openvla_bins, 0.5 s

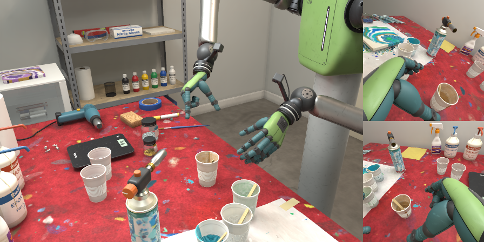R 65 -30 985, 32 93 -16, -88 23 -42, 70, tips 15 -12 123, 15 102 125, 6 44 74, -10 40 66, -21 39 60. L 175 62 884, -78 48 40, 19 -42 89, 96, tips 15 12 123, 21 -104 125, 4 -106 126, -13 -107 122, -28 -105 102. Camera 1353, -4 -90 -43

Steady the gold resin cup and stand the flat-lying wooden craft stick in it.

done
